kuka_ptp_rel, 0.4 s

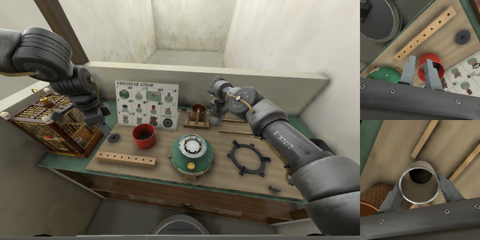R joints 88 -2 -146 23 -57 41 2, 726 -255 83, 9 -10 -99, -77 -63 -1, 68. L joints 130 41 -121 124 -71 23 108, 438 291 284, 0 0 -100, 87 49 -1, 20. Torso joints 753. Base. Head 0 45. Camera 131 0 651, 70 0 -71, 0 -100 0

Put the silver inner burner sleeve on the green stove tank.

R: PTP_REL {A1 0.54, A2 0.17, A3 0.53, A4 0.46, A5 -0.57, A6 -0.28, A7 -0.36}
R: GRIP(59.7)
